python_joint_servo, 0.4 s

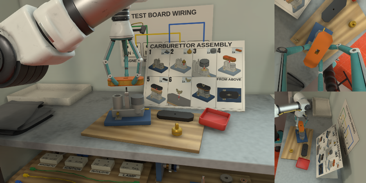R joints -4 117 17 115 -64 83 22, 404 -336 171, 0 0 -100, -99 -13 0, 58, tips 0 -39 199, 29 18 199, -28 18 198. Torso joints 277. Base. Camera -323 -539 370, 93 21 -31, 20 -98 -6
arm.servo_j([-0.074, 2.044, 0.289, 2.007, -1.112, 1.456, 0.389])
arm.gripper.move(0.058)
arm.move_thumb(0.000, -0.039, 0.199)
arm.move_index(0.029, 0.018, 0.199)
arm.move_middle(-0.028, 0.018, 0.198)
torso.move(0.277)
base.move(0.000, 0.000, 0.000)

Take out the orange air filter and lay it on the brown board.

arm.servo_j([0.250, 1.816, 0.056, 2.175, -1.255, 1.602, 0.644])
arm.gripper.move(0.043)
arm.move_thumb(0.000, -0.031, 0.198)
arm.move_index(0.027, 0.012, 0.198)
arm.move_middle(-0.027, 0.012, 0.197)
